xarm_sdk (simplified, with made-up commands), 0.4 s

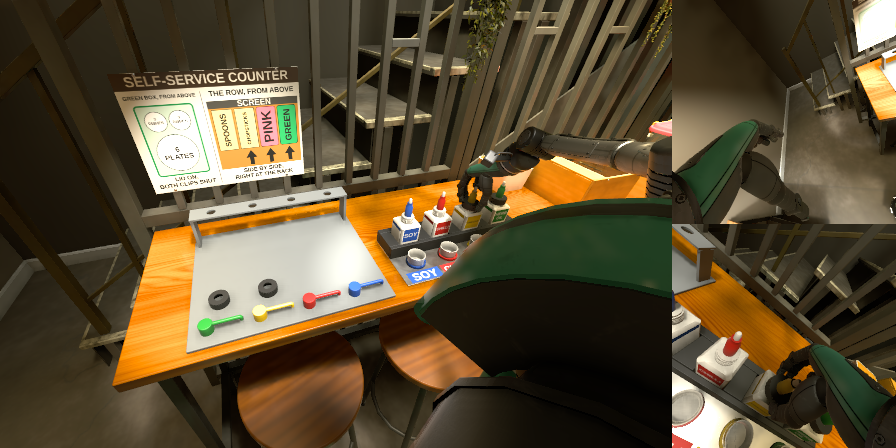R 278 -792 113, -1 0 -100, 91 -41 -1, 37, tips 15 18 125, 24 70 126, 6 69 126, -10 40 66, -22 39 60. L 326 375 537, 0 0 -100, -100 0 0, 96, tips 15 12 123, 21 -106 124, 4 -106 125, -13 -107 122, -28 -104 102. Base. Head -45 36. Camera 67 -62 524, 57 -57 -59, -71 -71 1
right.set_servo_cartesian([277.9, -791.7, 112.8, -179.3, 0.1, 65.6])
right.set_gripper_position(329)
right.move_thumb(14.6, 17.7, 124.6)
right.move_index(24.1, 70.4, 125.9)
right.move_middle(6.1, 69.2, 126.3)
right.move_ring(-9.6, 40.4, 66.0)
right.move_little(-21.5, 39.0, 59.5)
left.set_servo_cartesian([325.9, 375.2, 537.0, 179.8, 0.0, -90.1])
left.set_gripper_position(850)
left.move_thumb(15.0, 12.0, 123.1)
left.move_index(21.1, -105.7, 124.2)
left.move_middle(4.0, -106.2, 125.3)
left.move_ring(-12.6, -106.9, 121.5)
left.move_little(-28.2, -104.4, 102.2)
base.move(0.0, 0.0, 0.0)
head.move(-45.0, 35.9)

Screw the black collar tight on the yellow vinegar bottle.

right.set_servo_cartesian([277.9, -791.7, 113.0, -180.2, 0.2, 34.4])
right.set_gripper_position(175)
right.move_thumb(16.6, 36.0, 120.5)
right.move_index(22.8, 63.6, 123.6)
right.move_middle(6.1, 63.0, 123.5)
right.move_ring(-9.6, 40.4, 63.0)
right.move_little(-20.5, 39.0, 56.5)
left.set_servo_cartesian([325.5, 375.2, 537.1, 179.9, 0.0, -90.1])
base.move(-0.2, 0.1, 0.0)
